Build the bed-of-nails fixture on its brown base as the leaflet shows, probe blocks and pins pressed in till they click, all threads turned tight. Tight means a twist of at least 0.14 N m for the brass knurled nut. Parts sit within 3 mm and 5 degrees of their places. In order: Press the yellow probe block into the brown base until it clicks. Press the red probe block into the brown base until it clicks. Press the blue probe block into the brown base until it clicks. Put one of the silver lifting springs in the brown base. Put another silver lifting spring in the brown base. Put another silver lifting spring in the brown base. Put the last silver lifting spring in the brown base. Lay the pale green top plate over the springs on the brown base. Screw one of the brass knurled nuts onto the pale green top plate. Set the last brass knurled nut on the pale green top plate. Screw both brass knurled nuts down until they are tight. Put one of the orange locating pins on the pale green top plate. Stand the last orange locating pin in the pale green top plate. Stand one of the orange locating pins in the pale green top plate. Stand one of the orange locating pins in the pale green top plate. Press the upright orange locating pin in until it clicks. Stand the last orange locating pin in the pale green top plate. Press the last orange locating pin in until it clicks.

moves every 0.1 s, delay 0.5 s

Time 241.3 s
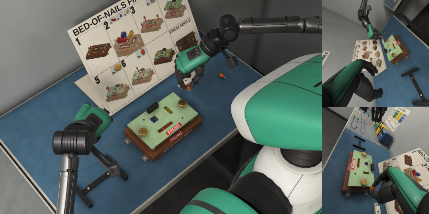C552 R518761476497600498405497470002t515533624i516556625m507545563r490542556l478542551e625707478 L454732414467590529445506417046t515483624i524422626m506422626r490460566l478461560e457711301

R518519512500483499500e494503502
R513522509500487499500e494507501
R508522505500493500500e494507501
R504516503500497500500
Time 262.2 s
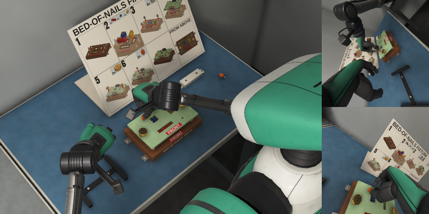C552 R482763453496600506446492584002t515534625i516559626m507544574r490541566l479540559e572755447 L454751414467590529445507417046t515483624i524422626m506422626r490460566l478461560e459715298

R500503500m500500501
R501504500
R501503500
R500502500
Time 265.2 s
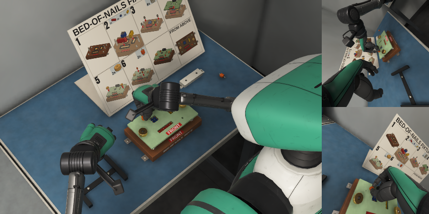C552 R483766453497600504446495584000t515537624i516557626m506544574r490540566l478539560e574754450 L454751413467590529445507417046t515483624i524422626m506422626r490460566l478461560e459715298

Rt502509498i501495499m500500499r500500499l501500499
Rt502513496i502491497m500500497r500500497l501500497
R500502501t502514495i502489496
Ri502488496m500500497r500500497l501500497
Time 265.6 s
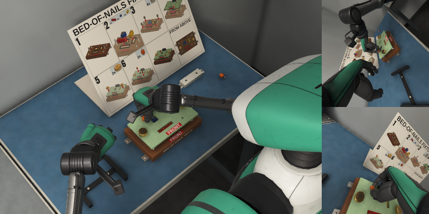C552 R483768453498600503446496584002t514534625i516558625m506544574r490540566l478539560e574755449 L454751413467590529445507417046t515483624i524422626m506422626r490460566l478461560e459715298

Rt501512496m500500497r500500497
Rm500500497l500500498
R500500501m500500497r500500497l500500498
R500499501
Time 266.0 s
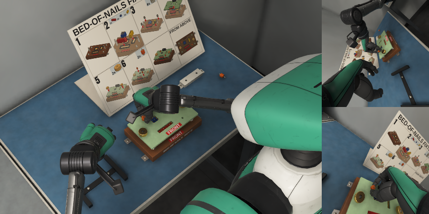C552 R483769453498600503446496584000t515536625i516558625m506544573r490540564l479539558e574755449 L454751413467590529445507417046t515483624i524422626m506422626r490460566l478461560e459715298

R500499501m500500497r500501497l500501498
R500499502
Rt502512497m500500497r500501498l500501498
R501500501
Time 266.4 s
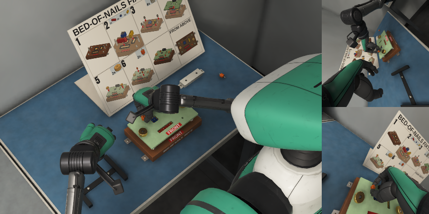C552 R483769453498600503446496584000t514536624i517558625m506544569r490540561l479539555e574754450 L454751413467590529445507417046t515483624i524422626m506422626r490460566l478461560e459715298

Rm500501497r500501499l500501499
hold
hold
Rt501506498i500494498
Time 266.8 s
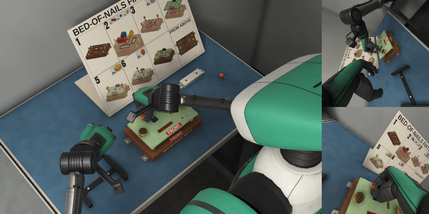C552 R483768453498600503446496584000t514536624i517558625m506544566r490541558l479540553e574754450 L454751413467590529445507417046t515483624i524422626m506422626r490460566l478461560e459715298

Rt500500499i500499500m500499501
Rt500499500i500501500
Rt500499500i500502500
Rt500498500i500502500
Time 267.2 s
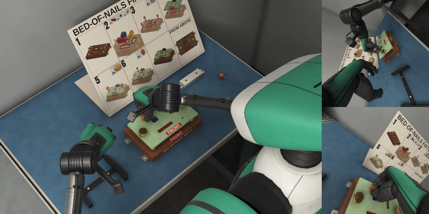C552 R483768453498600503446496584001t515535625i517557625m506545563r490542557l478541551e575754450 L454751413467590529445507417046t515483624i524422626m506422626r490460566l478461560e459715298

Rt500498500i500503500
Rt500493500i499507500m500500504r500499502l500499501
Rt501495500i499506500r500498506l501498505
Rm500498505r500499506l500499504
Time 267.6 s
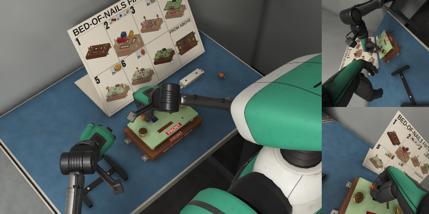C552 R483768454498600503446496584003t514533625i516559626m506544563r490542557l478541551e575754450 L454751414467590529445507417046t515483624i524422626m506422626r490460566l478461560e459715298

Rm500499506r500500503
Rm500500505r500500502l500500502
Rm500501504r500500502
hold
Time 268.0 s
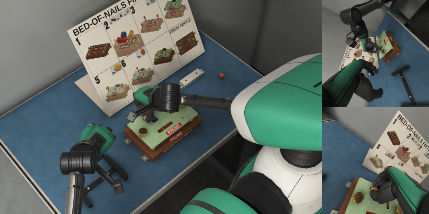C552 R483768454498600503446496584010t514529625i516564626m506544566r490541558l478541552e575754450 L454751414467590529445507417046t515483624i524422626m506422626r490460566l478461560e459715298

Rr500500502l500500502
hold
hold
R500495500l501500501
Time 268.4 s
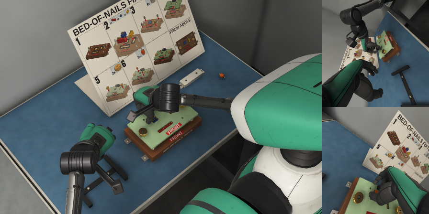C552 R483768454498600503446496584013t515527625i516566626m506543572r490540563l478540556e575754450 L454751414467590529445507417046t515483624i524422626m506422626r490460566l478461560e459715298

R500491500
R500489500
R500490500
R500489500
R500489500
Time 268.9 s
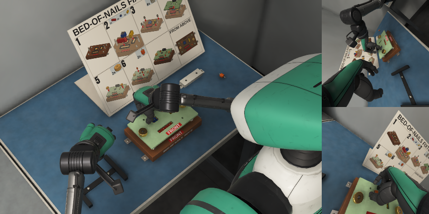C552 R483768454498600503446496584013t515527625i516566626m506543574r490540566l478540559e574754450 L454751414467590529445507417046t515483624i524422626m506422626r490460566l478461560e459715298

R500491500
R500494500
R500496499
hold
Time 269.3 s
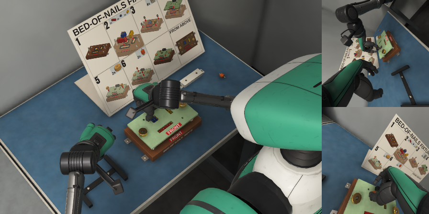C552 R483764454498600503446496584013t515527625i516566626m506543574r490540566l479539559e572753450 L454751414467590529445507417046t515483624i524422626m506422626r490460566l478461560e459715298

R500499500
hold
hold
hold
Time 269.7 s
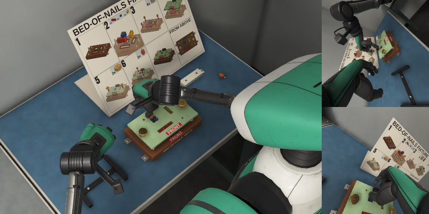C552 R483760454498600503446496584013t515527625i516566626m506543574r490540566l479539559e571752450 L454751414467590529445507417046t515483624i524422626m506422626r490460566l478461560e459715298

hold
R501500500500497500500
R502501500500493500500
R503502500500491500500
R504502501500490500500
R504502501500489501500
R503502501500490500500
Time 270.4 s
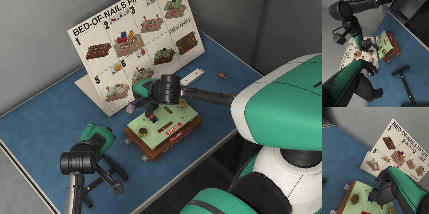C552 R483760454498600503444496583013t515527625i516566626m506543574r490540566l479539559e572752451 L454751414467590529445507417046t515483624i524422626m506422626r490460566l478461560e459715298

R503502500500490500500
R503502501500490500500
R503502501499489500500e512498508
R503502501499489500500
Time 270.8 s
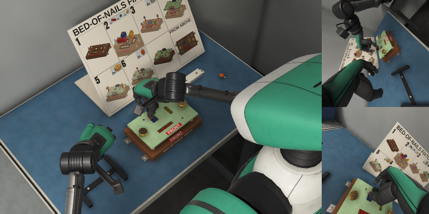C552 R485761454497600503433496574013t515527625i516566626m506543574r490540566l479539559e576753453 L454751414467590529445507417046t515483624i524422626m506422626r490460566l478461560e459715298

R503502500500490500500
R503502500500490500500
R503501501500491500500
R503501501500492501500
